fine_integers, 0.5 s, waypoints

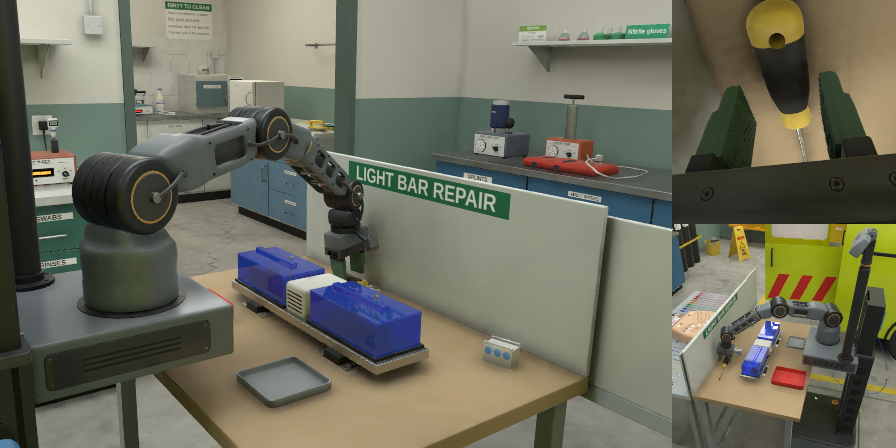R 645 230 45, 12 2 -99, -98 -15 -12, 48. Base. Camera -241 -952 513, 57 79 -23, 81 -58 2
64478,22969,4482,-23089,19836,-1114,4781,0,0,0

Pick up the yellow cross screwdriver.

64538,22950,1771,-23083,19818,-1129,2381,16,0,-1
